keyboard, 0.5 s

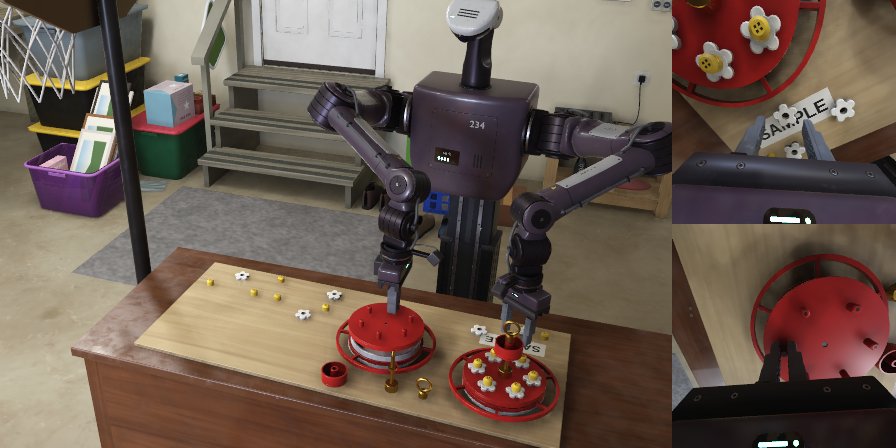R 135 870 1284, 0 100 0, -35 0 -94, 9. L 397 903 1233, 0 100 0, -59 0 81, 48. Base. Camera 954, 0 46 89, 100 -1 0

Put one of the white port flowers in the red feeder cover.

R> d1 f14 w1 x9 L> a2 f16 q4
